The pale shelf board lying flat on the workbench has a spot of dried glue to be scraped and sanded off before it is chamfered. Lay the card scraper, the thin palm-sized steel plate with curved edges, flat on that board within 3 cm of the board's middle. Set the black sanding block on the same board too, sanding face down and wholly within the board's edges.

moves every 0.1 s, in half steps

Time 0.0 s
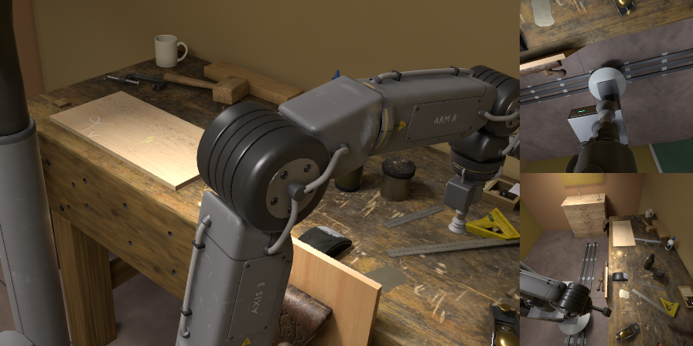C531 R576622424500600500575500434040e504569374

hold
R499504506
R500508516500504500500
R500518533500508500500
R498528552500510500500
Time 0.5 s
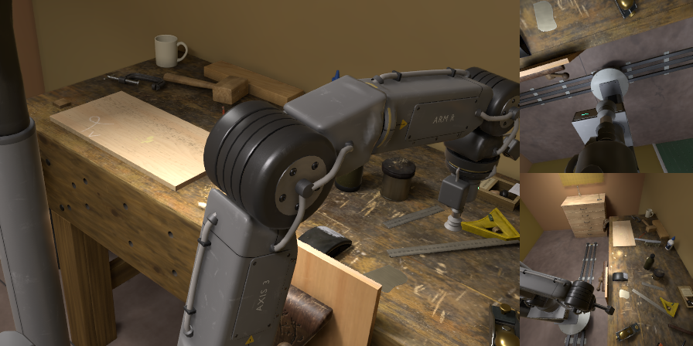C531 R576625429500600500573500431040e506570376

R498536570500512500500
R498544585500516500500
R497548591500518500500
R497548591502518500500
R497548591502518500500
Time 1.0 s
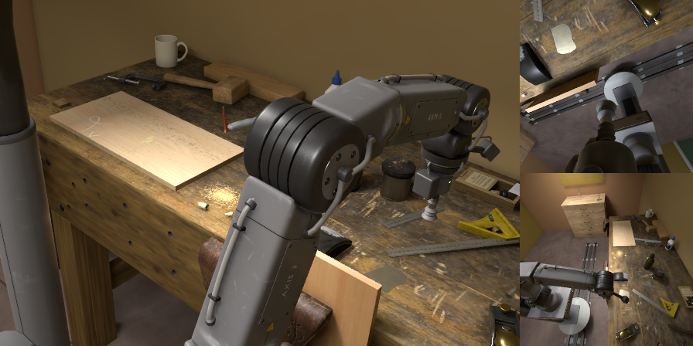C531 R575637453500600500561500421040e515574388

R497548591500518500500
R497552591500518500500
R499554589502518500500
R499560582502516500500
R499572572500516500500
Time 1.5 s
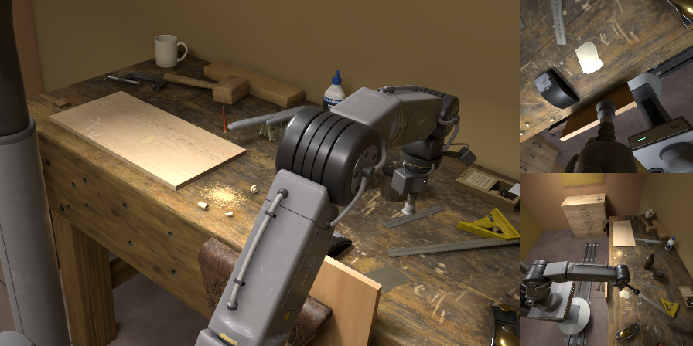C531 R574653477499600500547500412040e524584406

R497584558500518500500
R499590546501518498500
R500594533501518498500
R499596521502518500500
R499586513502514500500
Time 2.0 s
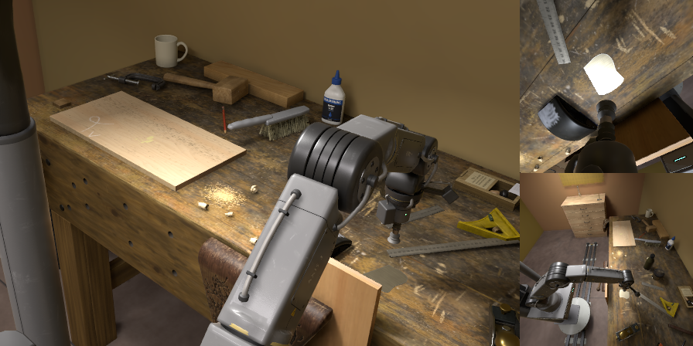C531 R574678487500600500531500405040e529596418

R499570506500512500500
R500552500500510500500
R502534500
R500518500500502500500
R500506500
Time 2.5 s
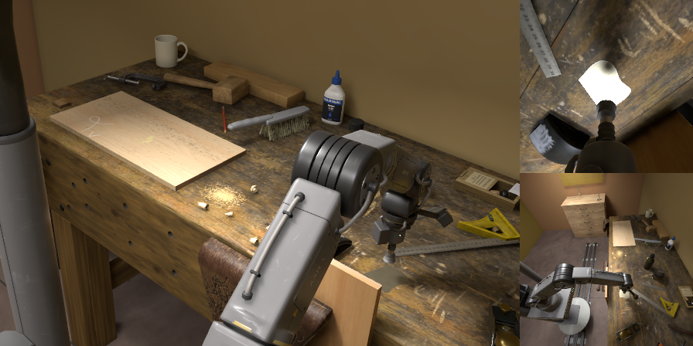C531 R574689488500600500525500403040e530601422

hold
hold
R500500500
R500510500
R500522502
R501536504
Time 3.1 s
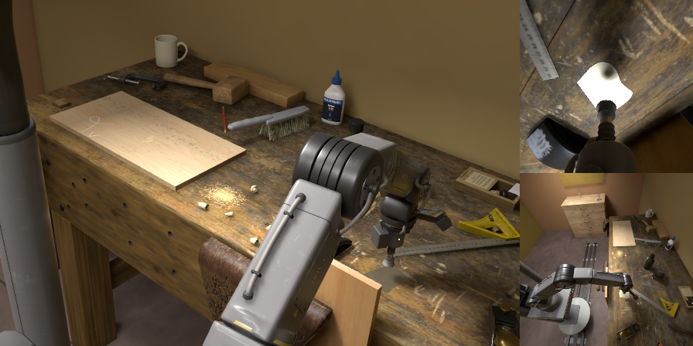C531 R574691488500600500525500403040e531602423

R500546502
R500542502
R500532500502500500460
R500522500
R500516500
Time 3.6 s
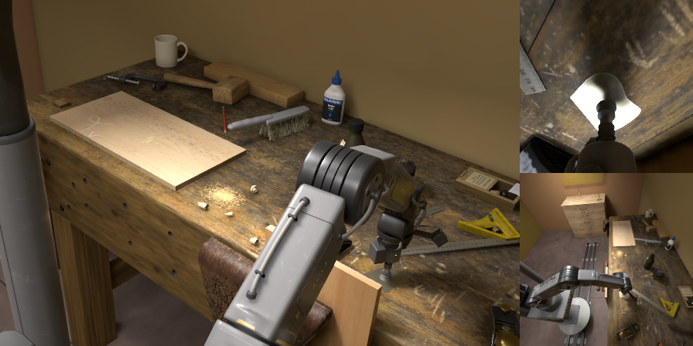C531 R574701488500600500525500403040e533606426

R500510500
R500506500
hold
hold
R500494500
R500482500
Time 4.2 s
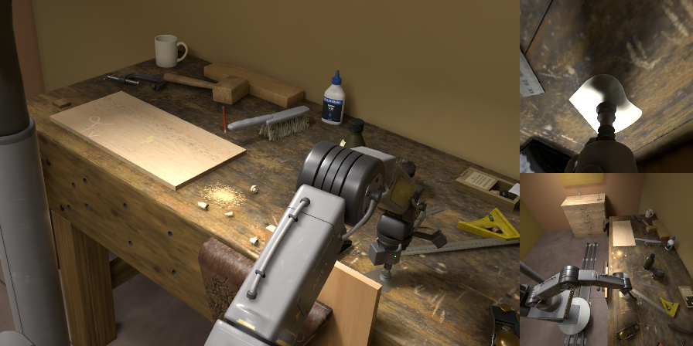C531 R574702488500600500525500403000e533606426

R500458500
R498440507
R488432526
R478432546
R470450565
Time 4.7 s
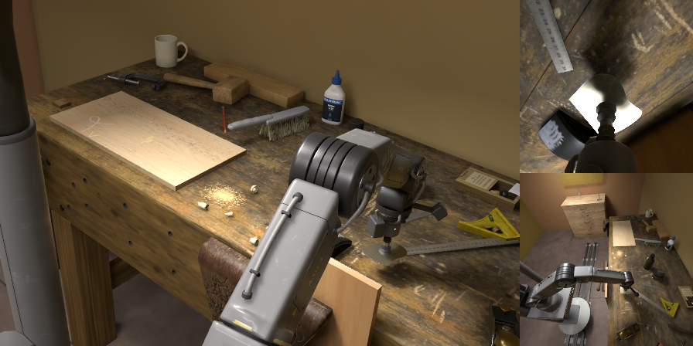C531 R571686494500600500525500403000e529602425

R468472573
R471488567
R476496553
R484500537
R489502523
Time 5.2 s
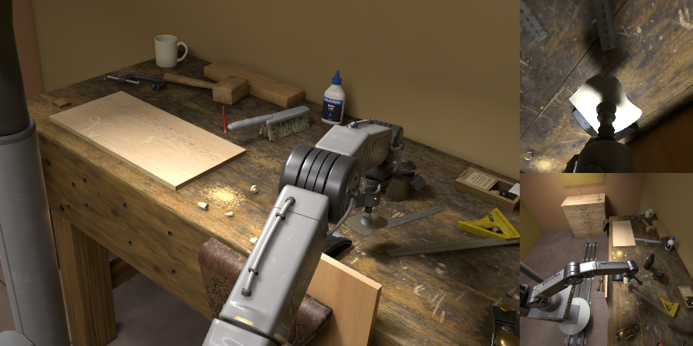C531 R564682509500600500525500403000e527612433

R496500509
hold
hold
hold
B500503500
B500509500
